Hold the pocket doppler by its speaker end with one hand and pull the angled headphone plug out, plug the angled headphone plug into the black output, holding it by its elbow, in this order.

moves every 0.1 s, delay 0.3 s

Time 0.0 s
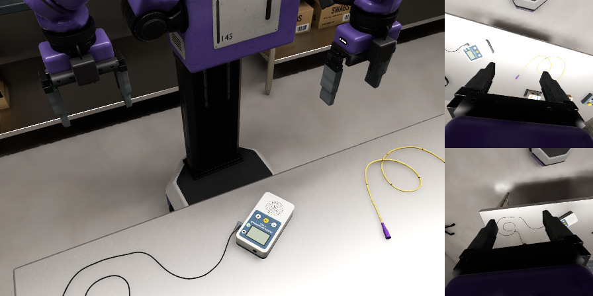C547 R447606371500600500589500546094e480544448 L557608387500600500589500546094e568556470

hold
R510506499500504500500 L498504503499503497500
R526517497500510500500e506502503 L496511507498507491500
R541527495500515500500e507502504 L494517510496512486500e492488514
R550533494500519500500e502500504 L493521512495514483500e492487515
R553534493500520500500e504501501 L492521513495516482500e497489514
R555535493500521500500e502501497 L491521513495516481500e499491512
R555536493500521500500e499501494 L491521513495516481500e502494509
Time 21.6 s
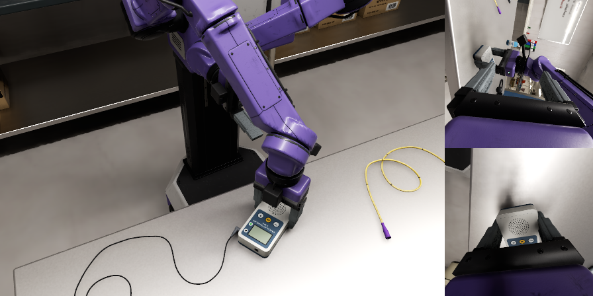C547 R527670361499600500582500443070e482565412 L519631391553516416508401485094e566588450

R500498500
R500489500
R500478500
R498469502
R496464503e486482510
R491460507
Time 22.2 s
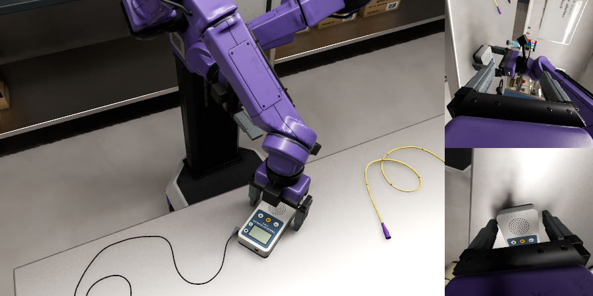C547 R527668362499600500582500443094e481564413 L519631391552516416508401485094e566588450

R487458509
R485459511
R486464511
R490476507
R495488504
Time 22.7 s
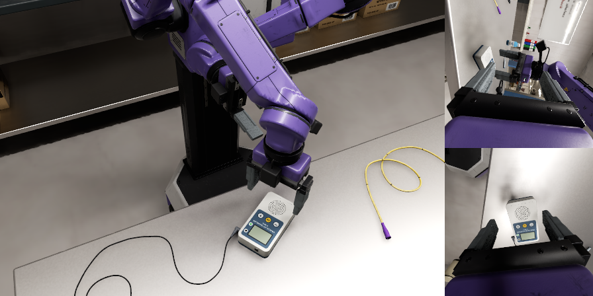C547 R524653364500600499582500443094e475555419 L519631391552516416508401485094e566588450

hold
hold
hold
hold
hold
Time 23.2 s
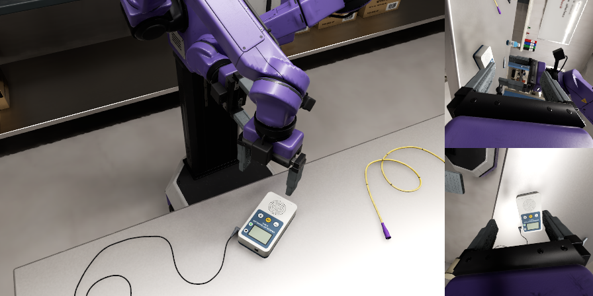C547 R521645366500600500582500442094e471552422 L519631391552516416508401485094e566588450

hold
hold
hold
hold
hold
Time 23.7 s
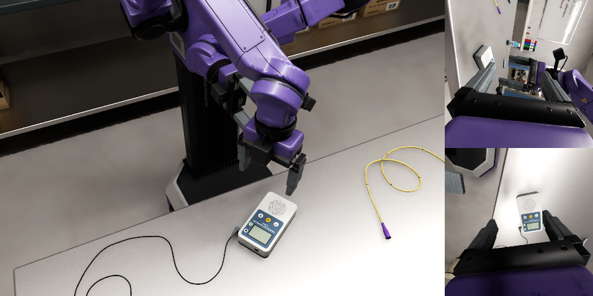C547 R521645366499600500582500443094e472552422 L519631391552516416508401485094e566588450

hold
hold
hold
hold
hold
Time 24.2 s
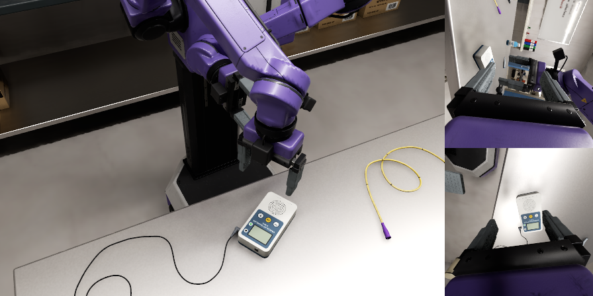C547 R521645366499600500582500443094e472552422 L519631391553516416508401485094e566588450

done
